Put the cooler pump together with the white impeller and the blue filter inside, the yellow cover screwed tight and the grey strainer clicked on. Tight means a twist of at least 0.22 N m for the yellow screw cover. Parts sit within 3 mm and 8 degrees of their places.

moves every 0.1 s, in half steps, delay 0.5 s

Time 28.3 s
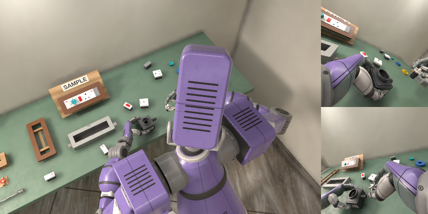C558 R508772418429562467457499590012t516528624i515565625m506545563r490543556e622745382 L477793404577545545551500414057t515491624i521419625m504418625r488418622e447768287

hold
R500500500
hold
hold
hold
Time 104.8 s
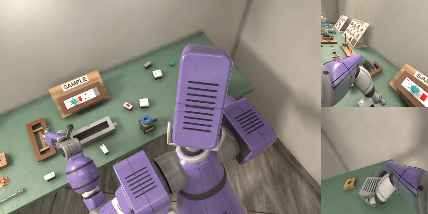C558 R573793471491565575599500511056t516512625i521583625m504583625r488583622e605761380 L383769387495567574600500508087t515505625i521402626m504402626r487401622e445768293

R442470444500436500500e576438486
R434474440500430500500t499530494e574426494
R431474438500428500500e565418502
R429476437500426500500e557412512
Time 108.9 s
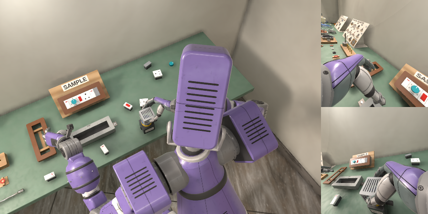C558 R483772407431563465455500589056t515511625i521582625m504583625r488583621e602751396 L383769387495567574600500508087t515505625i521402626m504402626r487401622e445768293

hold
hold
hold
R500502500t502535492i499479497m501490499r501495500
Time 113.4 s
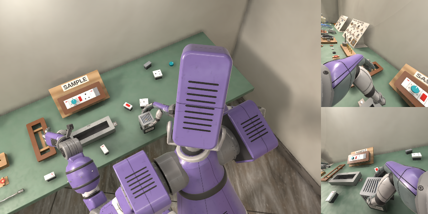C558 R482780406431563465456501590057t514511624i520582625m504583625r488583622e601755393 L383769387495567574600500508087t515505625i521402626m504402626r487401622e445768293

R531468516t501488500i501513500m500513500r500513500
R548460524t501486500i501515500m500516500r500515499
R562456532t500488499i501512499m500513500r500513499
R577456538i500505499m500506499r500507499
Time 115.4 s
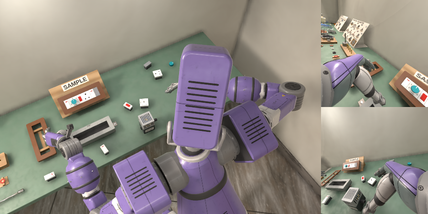C558 R513761422431563465456501590096t515490623i521599626m504605625r488605622e628718395 L383769387495567574600500508087t515505625i521402626m504402626r487401622e445768293

hold
hold
hold
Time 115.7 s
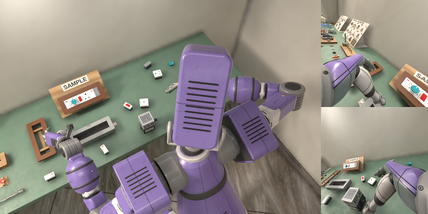C558 R513761422431563465456501590096t515490623i521599626m504605625r488605622e628718395 L383769387495567574600500508087t515505625i521402626m504402626r487401622e445768293

hold
hold
hold
hold
hold
hold
hold
hold
hold
hold
hold
hold
hold
hold
hold
hold
hold
hold
hold
hold
hold
hold
hold
hold
hold
hold
hold
hold
hold
hold
hold
hold
hold
hold
hold
hold
hold
hold
hold
hold
hold
hold
hold
hold
hold
hold
hold
hold
hold
hold
Ri500504499
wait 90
done
